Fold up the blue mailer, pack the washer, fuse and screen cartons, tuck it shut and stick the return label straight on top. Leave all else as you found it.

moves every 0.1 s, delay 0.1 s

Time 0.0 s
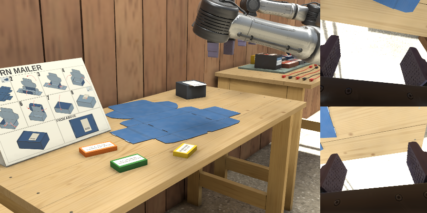C515 R601541684500600500565500576094e681508694 L553540578500600500565500576094e535506499

hold
B500500506
B500500521
B500500539
B500500548
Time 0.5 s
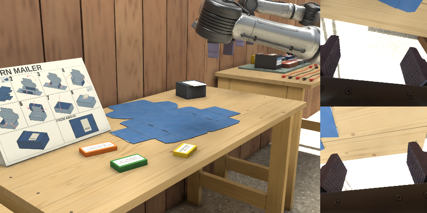C515 R596541681500600500562500579094e678508694 L552540573500600500562500579094e536506496

B500500544
B500500528
hold
hold
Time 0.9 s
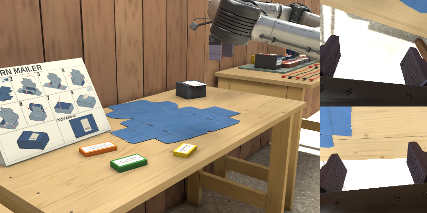C515 R582542672500600500553500585094e661508694 L550540560500600500553500585094e544506480

hold
hold
hold
R495506494500500500460 L494506499500501500460
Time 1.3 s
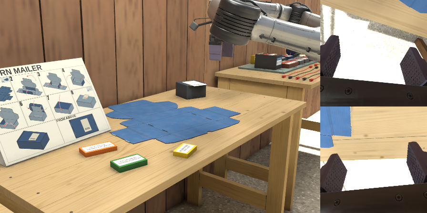C515 R583541673500600500553500585094e661508694 L551540560500600500553500585094e544506480

R489512488500500500460 L487514497500502500460
R479522478500500500460 L476525494500504500460
R472530470 L468532492500506500500
R469534466500500500460 L463537491500506500460
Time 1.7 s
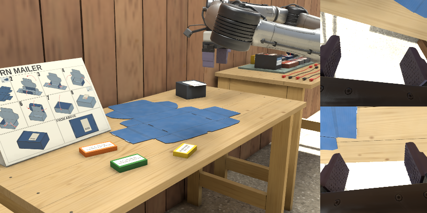C515 R577548666500600500553500585082e656510692 L544548559500600500557500582088e544510478

R469534466500500500460e466511484 L462538491500506501460
R469533466500500500460 L463538491500506501460
R469533466500500501460 L463538492500506500460
R469534466500500501460 L463538492500506500460e499514499
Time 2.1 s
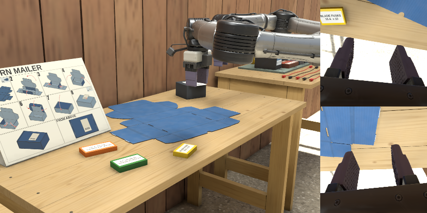C515 R564562651501600500553500585046e641515685 L528564555500600500564500577052e544519475

R469533466500500500460 L463538491500506501460e499513500
R468533466500500500467 L462538492501506501462e498512504
R469534466 L462538492501506500500
R469534466 L463538492500507500500
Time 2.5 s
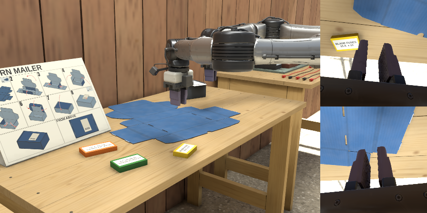C515 R551577636501600500553500585010e626523674 L512580551500600500570500571016e543524475

R469533466 L464537492500507501500
R469533466e472519460 L467537493500505501500
R469533466e472518455 L474535495500504501500
R468534467 L485530498
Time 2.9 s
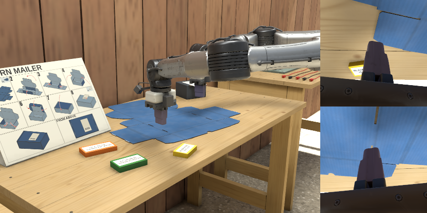C515 R540589623501600500553500585000e613532658 L499594547501600500576500565000e542531479

R471534469 L495522500
R480533478 L499511500
R490532489
R496526498 L500500501
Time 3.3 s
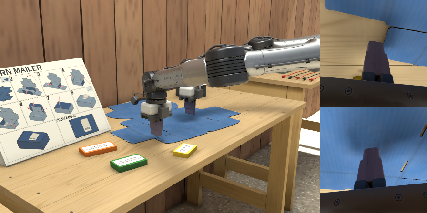C515 R529605610501600500553500585000e605542637 L495604546500600499577500564000e541535482

R499518501
R500511501
R500509501
hold
R500510501
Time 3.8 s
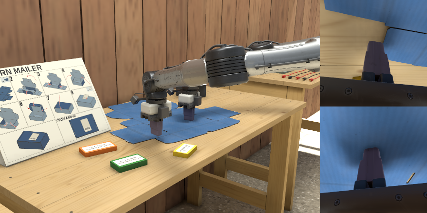C515 R528610609500600500553500585000e604546633 L495604546500600500577500564000e541535482

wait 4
L500499499
hold
hold
L499509499
L499519499
L500519499
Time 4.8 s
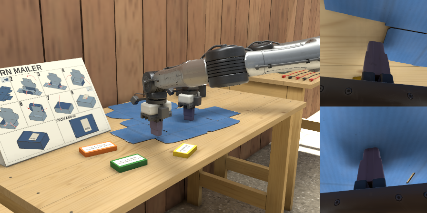C515 R528610609500600500553500585000e604546632 L495605546500600500577500564000e541536482

L502512500
L502506501
L504503503
L506501504
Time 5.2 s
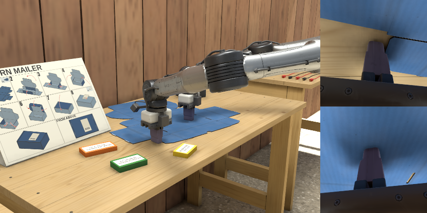C515 R528610609500600500553500585000e604546632 L495611546500600500577500564000e541539483

L507500504
L504499503
L503498502
L503495502
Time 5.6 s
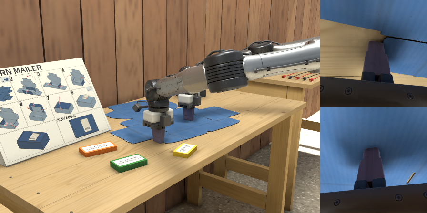C515 R528610610500600500553500585000e604546633 L497611548499600499577501564000e541539484

L504491502501501499500
L505487503
L506483505
L509480507e499487499
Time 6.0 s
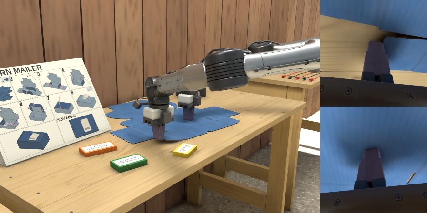C515 R528610610500600500553500585000e604546633 L497607548499600500577501564000e541537483

L513479510e499487500
L518479513
L522481517
L526486520
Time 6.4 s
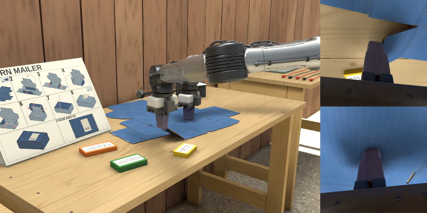C515 R528610610500600500553499585000e604546632 L501598551499600499577501564000e541532482

L529491522
L530499523
L530507523
L528516521
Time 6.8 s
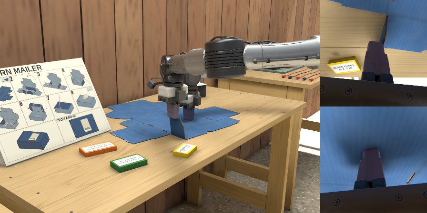C515 R528610610500600500553500585000e604546632 L511592559500600500577500564000e540530484

L524525518e497507515
L516529511e498511513
L508532505e500514507
L502522500
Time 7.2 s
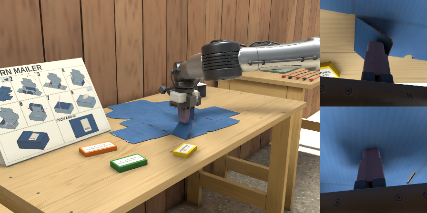C515 R528610610500600500553500585000e604547633 L520601567500600500577500563000e539534490

L497506497
L488486490
L481472484500500500540
L485473486500500500540
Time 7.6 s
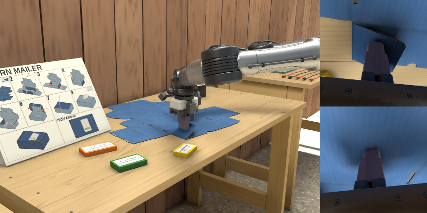C515 R528610610500600500553500585000e604546632 L520605567500600500577500563000e539536490

L493482492500500500540
L496481494500500500540
L495476493500500500540
L495478493500500500540
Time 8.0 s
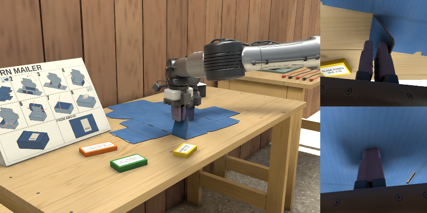C515 R528610610500600500553500585000e604546632 L514594562500600500577500563012e540532485

L497486495500500500540
L500493497499500500540
L500498499499500500533
hold
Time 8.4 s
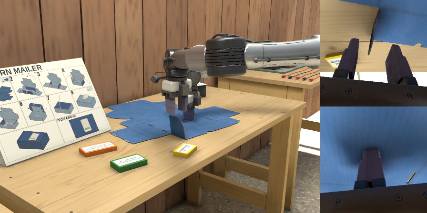C515 R528610610500600500553500585000e604546632 L513587559500600500577500563048e541529483

hold
L501500499
hold
R502506500 L502505500e499498501
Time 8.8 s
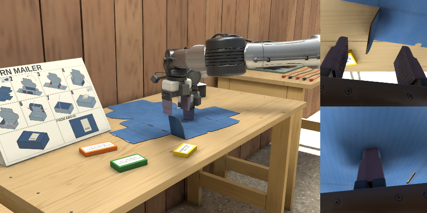C515 R528610610500600500553500585000e604546632 L513587560500600500577500563072e540529483

R502499500 L504514501501500500500
R503487501 L505521501
R504472503e502479515 L504523500
R510467509 L501523501
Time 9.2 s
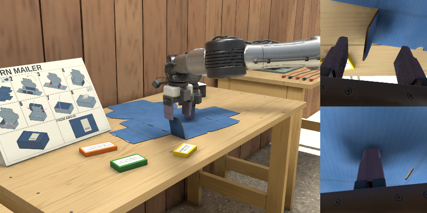C515 R529607610500600500553500585000e604545634 L514593560500600500577500563072e540530484

R521471517 L500522502
R532479523 L501519502
R540483527 L502514501
R542486529e531486550 L501508500500500500460
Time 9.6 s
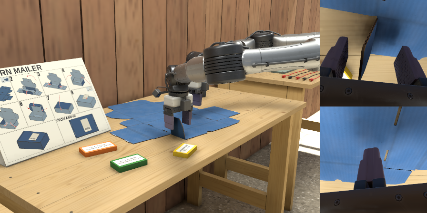C515 R538596617500600500553500585000e609537650 L515602560500600501577500563072e540534485

R542486530e534485547 L500503499500500500460
R542486530e534487542 L499501499500500500460
R543486530e536488539
R542486529 L500500500
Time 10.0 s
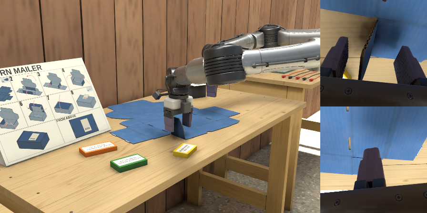C515 R555589630499600500553500585000e622531670 L515603560500600501577500563067e540535485

R541486529 L500500500500500500460
R536487525 L500499500500500500460
R526491518 L500500500500500500460
R515495510 L500500500500500500465
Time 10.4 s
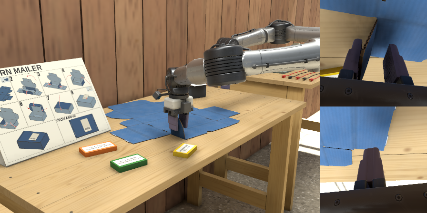C515 R571584642500600500553500585000e638527684 L515603560500600501577499563031e540535485

R506498504
hold
hold
hold
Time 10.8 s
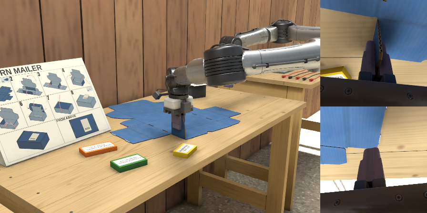C515 R573583643500600500553500585000e642526687 L515603560500600501577499563003e540535485

hold
hold
L500501501
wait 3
L504501502500499500500
L509501503500498500500
L518501506500497500500
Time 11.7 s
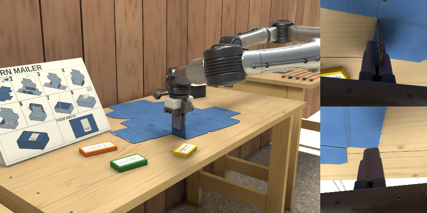C515 R573583643500600500553500585000e642526687 L516603561500600501577500564003e540535485

L526501508500495500500
L534501511500494500500e499498504
L540501513500493500500e498498509
L543502515500492499500
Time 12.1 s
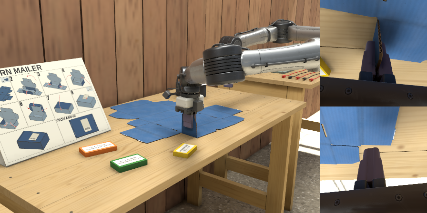C515 R573583643500600500553500585000e642526687 L527603565499600500571500570003e540535486

L544502515500492499500
L544501515500492499500
L543501514500493499500
L537501513500494499500
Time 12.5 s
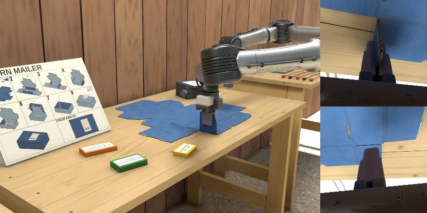C515 R573583643500600500553500585000e642526687 L543603571499600500563500578003e539536492

L529501511500495499500
L520501508500497499500
L512501505500498499500
L507501502
